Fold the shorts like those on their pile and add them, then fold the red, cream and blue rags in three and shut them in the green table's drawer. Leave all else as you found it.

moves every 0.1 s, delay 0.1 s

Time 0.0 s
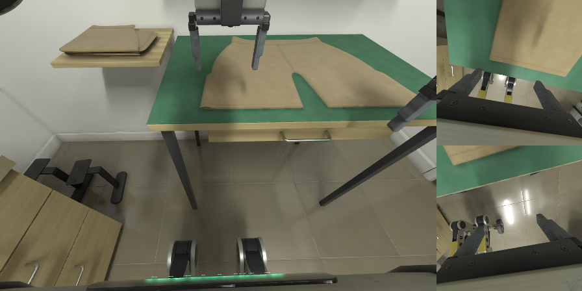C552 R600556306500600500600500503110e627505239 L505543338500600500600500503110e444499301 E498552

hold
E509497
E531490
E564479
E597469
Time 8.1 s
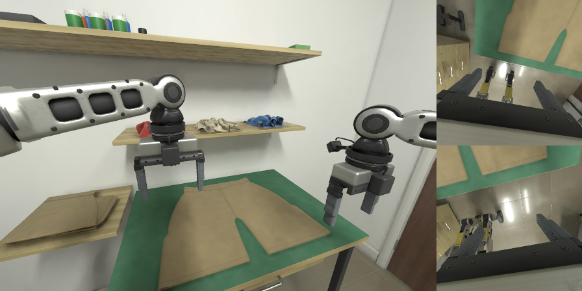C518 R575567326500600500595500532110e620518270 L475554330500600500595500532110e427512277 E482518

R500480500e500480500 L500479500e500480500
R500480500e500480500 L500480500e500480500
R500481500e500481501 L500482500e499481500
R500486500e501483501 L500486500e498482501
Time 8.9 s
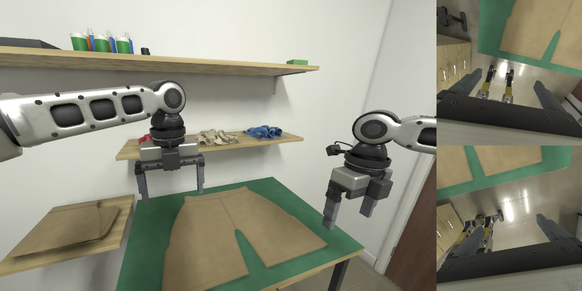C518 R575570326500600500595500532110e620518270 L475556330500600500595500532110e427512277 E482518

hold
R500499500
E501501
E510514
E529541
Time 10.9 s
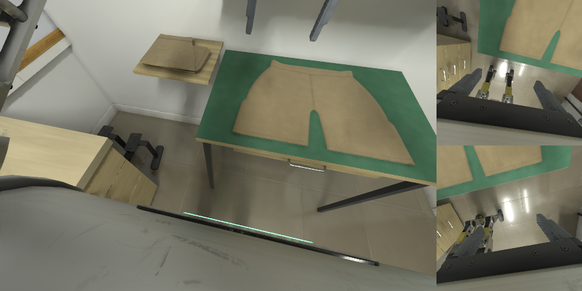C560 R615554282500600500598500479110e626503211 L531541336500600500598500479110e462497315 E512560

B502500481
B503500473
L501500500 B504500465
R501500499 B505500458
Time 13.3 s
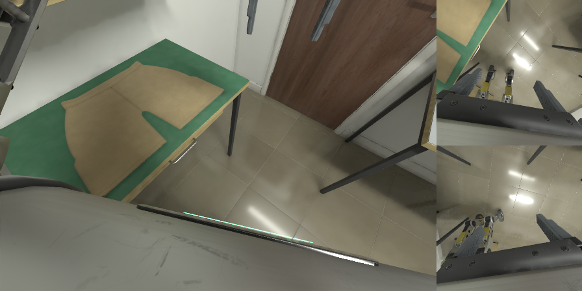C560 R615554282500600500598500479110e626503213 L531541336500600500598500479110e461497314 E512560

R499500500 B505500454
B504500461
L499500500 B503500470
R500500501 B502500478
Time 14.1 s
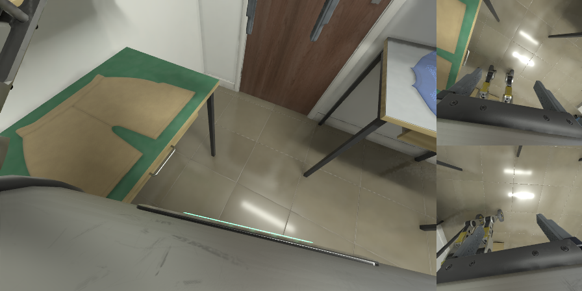C560 R615554282500600500598500479110e625503211 L531541336500600500598500479110e463497315 E512560

R500500502 B528500500
B539500500
B549500500
B557500500
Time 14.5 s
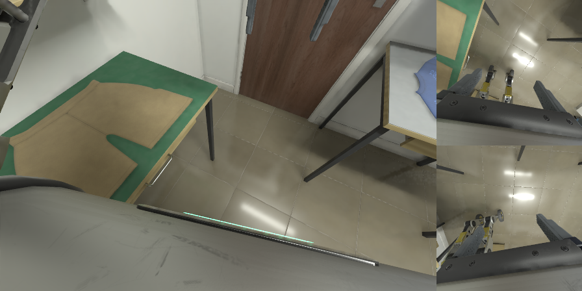C560 R615554282500600500598500479110e625503209 L531541336500600500598500479110e462497313 E512560

L500500501 B563500500
B566500500
L500500500 B567500500
B565500500
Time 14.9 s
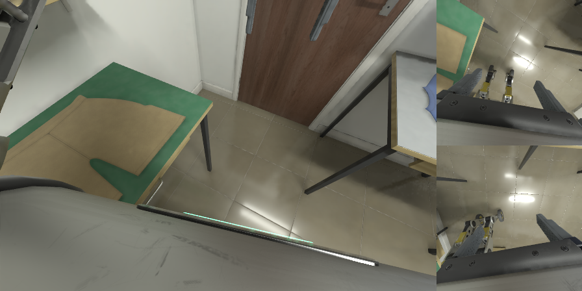C560 R615554282500600500598500479110e625503207 L531541336500600500598500479110e462497312 E512560

B561500500
B555500500
B547500500
B537500500
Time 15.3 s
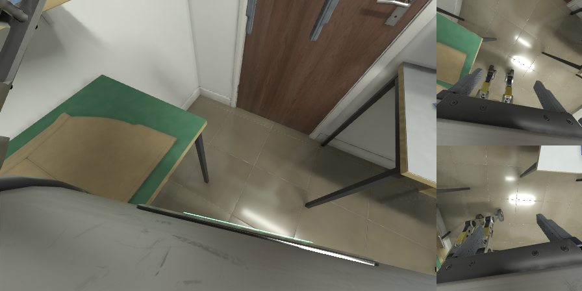C560 R615554282500600500598500479110e625503208 L531541336500600500598500479110e462496312 E512560

B526500500
B514500500
B504500501
B500500505
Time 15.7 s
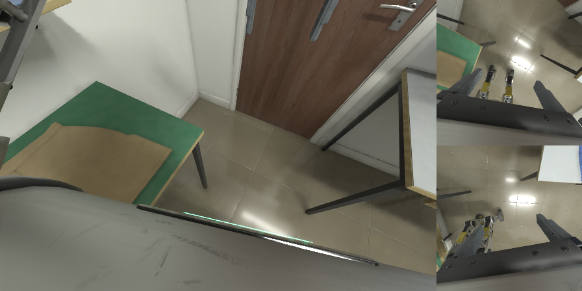C560 R615554282500600500598500479110e625503210 L530541336500600500598500479110e462497315 E512560

B500500511
B501500518
B502500524
B503500530
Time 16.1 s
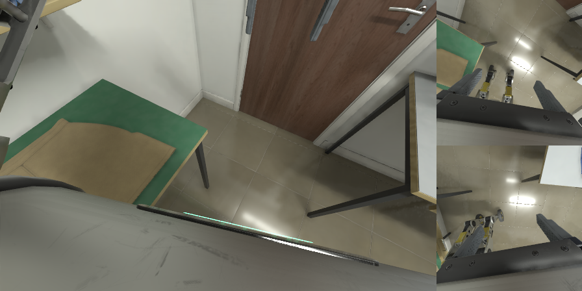C560 R615554282500600500598500479110e625503210 L531541336500600500598500479110e463497315 E512560

L499500500 B503500535
R499500501 B503500541
R499500501 B504500546
B504500552
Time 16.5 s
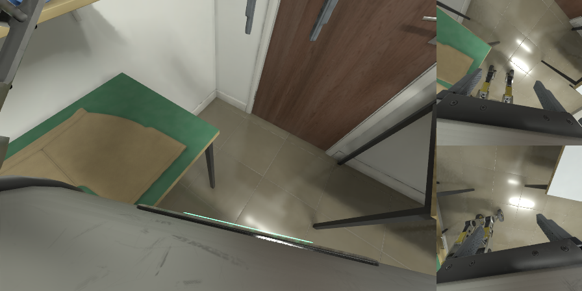C560 R615554282500600500598500479110e625503209 L530541336500600500598500479110e464497316 E512560

B504500557
B504500561
L499500500 B505500565
R500500501 B505501569
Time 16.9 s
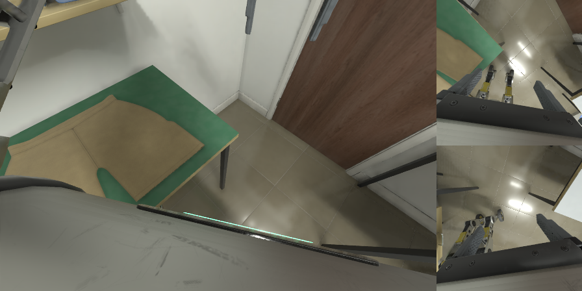C560 R615554283500600500598500479110e625503208 L530541336500600500598500479110e464497316 E512560

B505501573
B505500576
B506500579
B506500582
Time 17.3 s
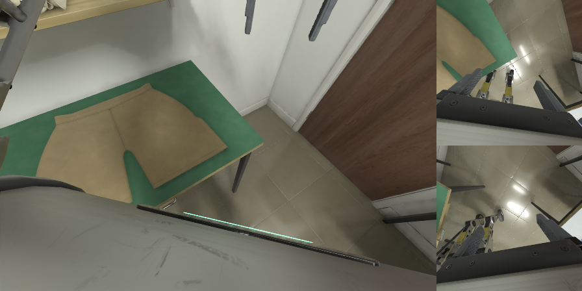C560 R615554283500600500598500479110e625502208 L530541336500600500598500479110e465497316 E512560

B506501584
B506501585
B507501586
B507500587
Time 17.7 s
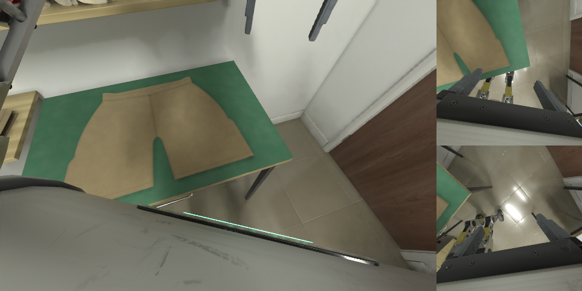C560 R615554283500600500598500479110e625502207 L530541336500600500598500479110e465497316 E512560

B506500588
B506500588
B506501587
B506501586
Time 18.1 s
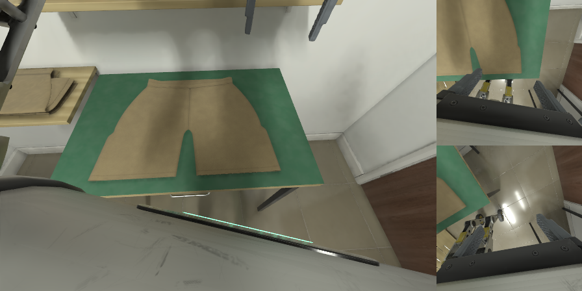C560 R615554283500600500598500479110e625502207 L530541336500600500598500479110e465497316 E512560

B506501585
B506500583
B506500580
B506500578
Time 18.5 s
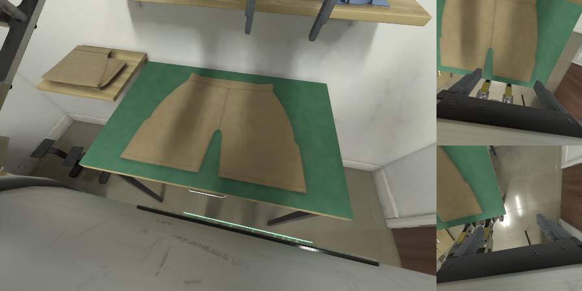C560 R615554283500600500598500479110e625502207 L530541336500600500598500479110e465497316 E512560

B506500575
B505500572
B505501568
B504501563
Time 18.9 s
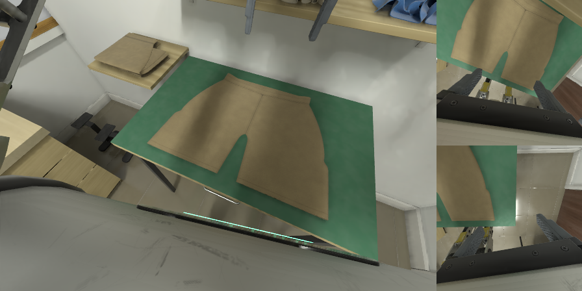C560 R615554283500600500598500479110e625502208 L530541336500600500598500479110e464497316 E512560

B504500559
B504500554
B504500549
R500500500 B503500544
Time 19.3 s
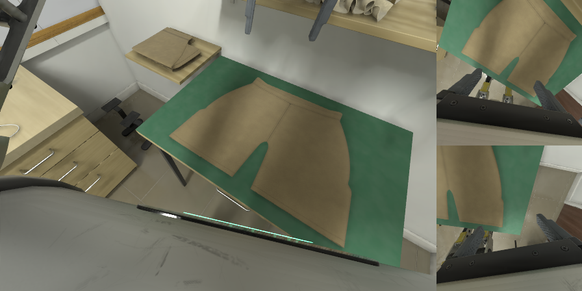C560 R615554283500600500598500479110e625502209 L530541336500600500598500479110e464497316 E512560

B503500539
R500500499 B502500533
L501500500 B502500527
B502500521
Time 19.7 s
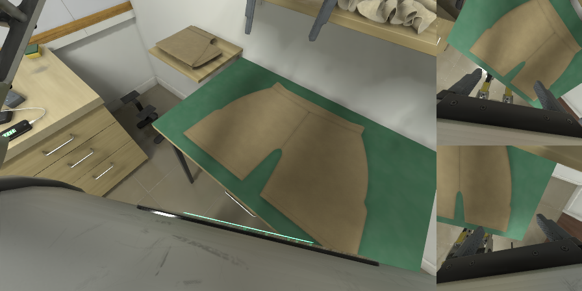C560 R615554283500600500598500479110e625502210 L530541336500600500598500479110e463497315 E512560

R501500499 B501500515
R501500499 L501500500 B500500509
hold
hold
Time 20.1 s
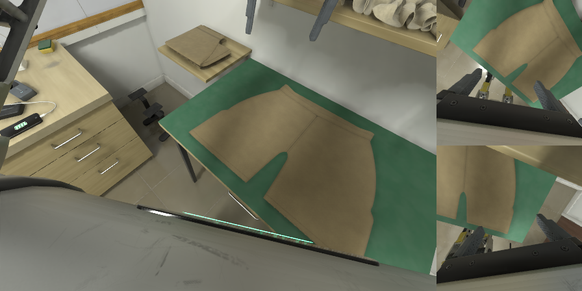C560 R615554282500600500598500479110e626503211 L531541336500600500598500479110e463497315 E512560

hold
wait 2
E496497
E476487
E445471
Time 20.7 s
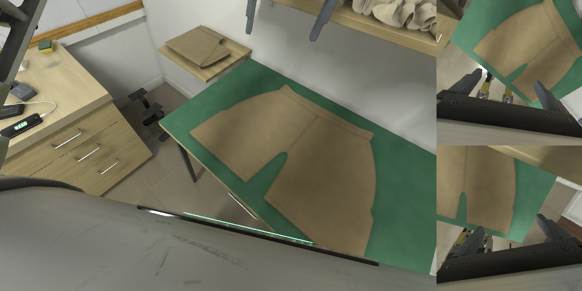C560 R615554283500600500598500479110e626503211 L530541336500600500598500480110e462497315 E512560

E414454
E395444
E395444
E415455
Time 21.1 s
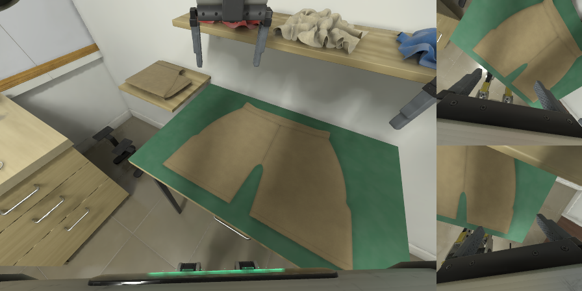C551 R596557311500600500600500509110e627506246 L499543338500600500600500509110e440499298 E495551

hold
hold
hold
hold
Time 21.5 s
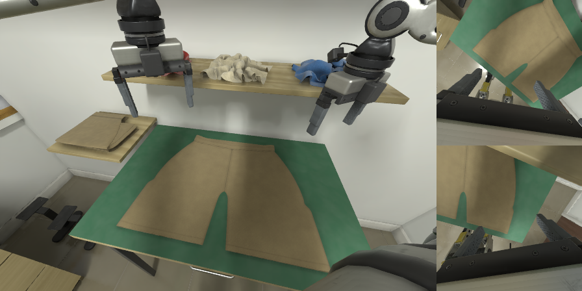C542 R569560333500600500593500537110e617509279 L469546331500600500593500537110e424502276 E479542

hold
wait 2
R500501500 L500501500
R500505500e500505500 L500505500e500505500
R500512500e500512500 L500512500e500512500
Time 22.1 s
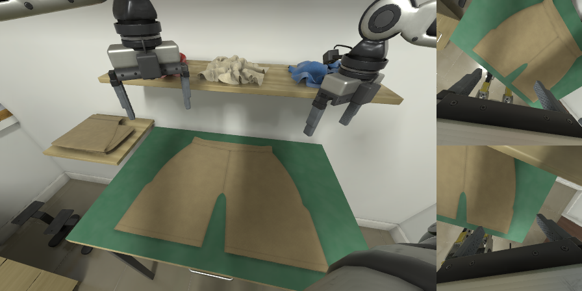C542 R568560334500600500593500537110e617509280 L468547331500600500593500538110e424502275 E478542

R500519500e500519500 L500519500e500519500
R500524500e500523500 L500524500e499523500
R500527500e501525500 L500527500e499525501
R500524500e500523500 L500525500e499523500
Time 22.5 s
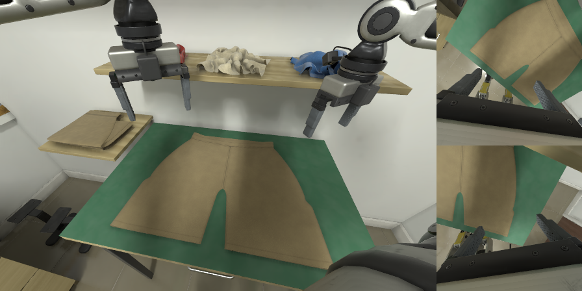C542 R568561333500600500593500538110e617508280 L468548331500600500593500538110e423502275 E478542

R500523500e500522500 L500523500e500522500
R500521500e500522500 L500521500e500522500
R500522500e500522500 L500522500e500522500
R500522500e500522500 L500522500e500522500
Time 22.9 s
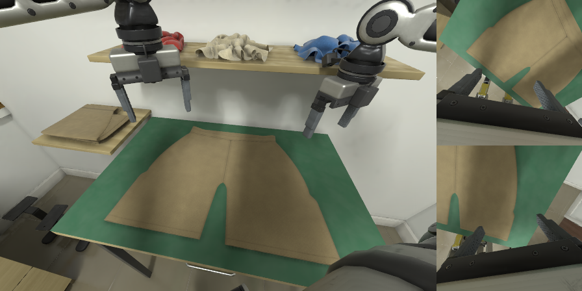C542 R568561334500600500593500538110e617508280 L468548331500600500593500538110e423502275 E478542

R500522500e500522500 L500522500e500522500
R500521500e500522500 L500521500e500521500
R500519500e500521500 L500519500e500520500
R500515500e499517499 L500514500e501518499
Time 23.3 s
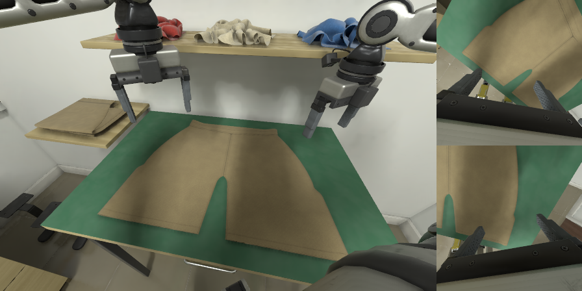C542 R568561333500600500593500538110e617508281 L468548331500600500593500538110e423502275 E478542

R500508500e499510499 L500508500e502511499
hold
hold
hold
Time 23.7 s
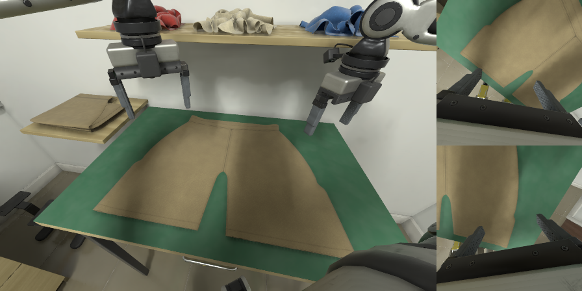C542 R568559334500600500593500537110e617508280 L468546331500600500593500538110e424502275 E478542

hold
hold
R501501500
R502504502501502500500
R503508504502504500500e503511501 L500500500
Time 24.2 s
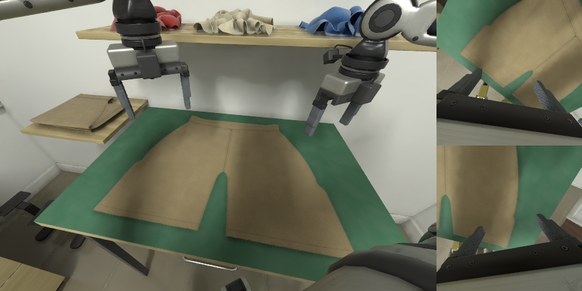C542 R569560334500600500593500537110e617509280 L468546331500600500593500538110e424502275 E478542

R505514506502507501500e505518501
R505520508503509501500e505525503
R502524511504510501500e504529505
R497527512505510501500e502533508
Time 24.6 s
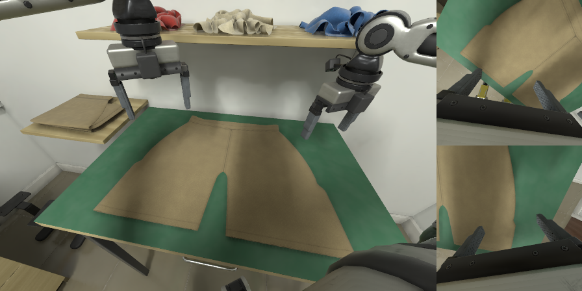C542 R570566337499600504596500527110e619516281 L468546331500600500593500538110e424502275 E478542

R491530515506511501500e499536513
R482530517507510501500e495539517
R473529519508508501500e490539521
R464525521510506501500e484535525
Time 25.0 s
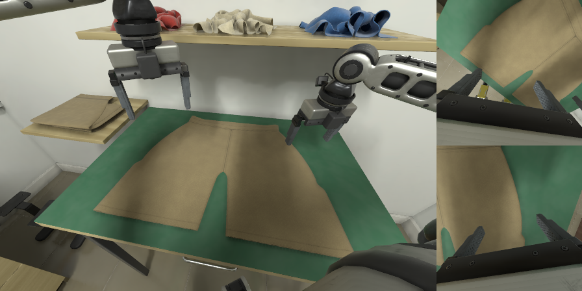C542 R565579343499599513599500512110e618531286 L468547331500600500593500538110e424502275 E478542

R456518522512504501500e479527529
R451512521513502501500e474523531
R448504520514501501500e472517531
R447498518515500501500e471511530
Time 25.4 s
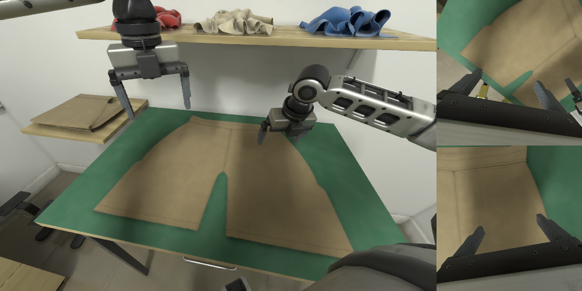C542 R546586352499596530600499507110e610544298 L468546331500600500593500538110e424502275 E478542

R448493515516498502500e470504528
R453490512515497502500e472501524
R460488509513497502500e475498520
R467489506511498502500e479496516
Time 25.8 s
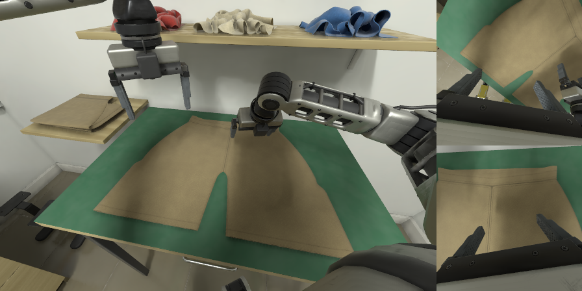C542 R525583358496587550600499509110e597547310 L468547331500600500593500538110e424502275 E478542

R476491504508498501500e486496511
R486494502505498501500e491498506
R494497501e497499502
hold
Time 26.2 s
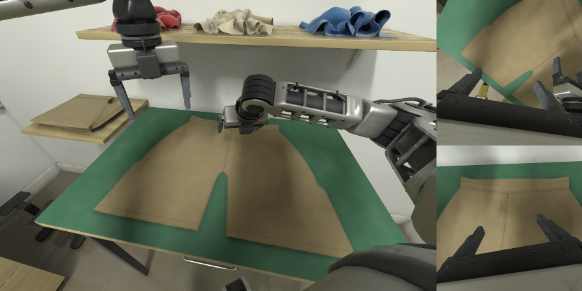C542 R516579360493581558599500512110e590545315 L468546331500600500593500538110e424502275 E478542

R500500500500500500500
hold
R500501500500500500497 L500500500500500500497
R498501502 L495504498500501500500
R495502506501501500491 L488508495501503500491
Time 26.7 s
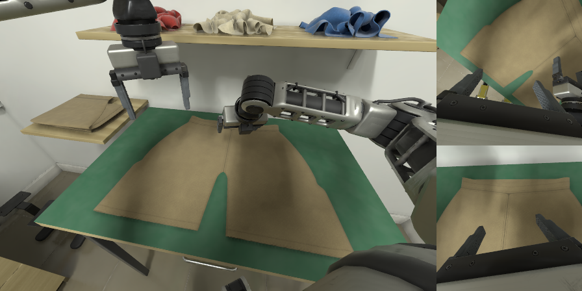C542 R516579360493581558599500512107e590545315 L468547331500600500593500538107e424502275 E478542

R489504512 L478516492502505500500
R485506518502501500491 L470522488502507501491
R481508523502501500500 L466527486502508501500
R478509525502502500490 L464529485502509501490
